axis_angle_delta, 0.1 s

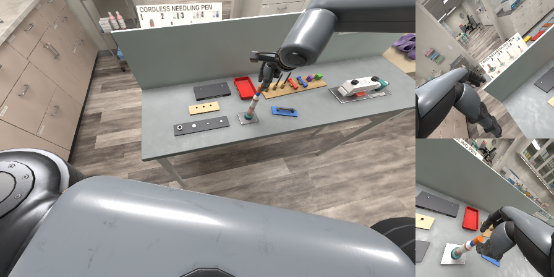R 552 -113 209, 4 -1 -100, 100 -1 4, 14, tips 17 25 123, 25 67 125, 6 44 72, -13 40 63. L 500 362 452, 0 0 -100, -97 -26 0, 96, tips 17 13 122, 29 -106 123, 6 -107 125, -18 -107 121. Base. Head 10 62. Camera 114 11 551, 47 8 -88, 17 -98 0

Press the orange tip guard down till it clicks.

right position: -0.4 -0.2 1.0; rotation: -0.29 0.95 0.15 0.5; gripper: 1.5; thumb: 0.0 -0.1 0.0; index: -0.1 0.0 0.0; middle: 0.0 0.0 0.3; ring: 0.0 0.0 0.3
left position: 0.0 0.0 0.0
head: 0.0 -0.1
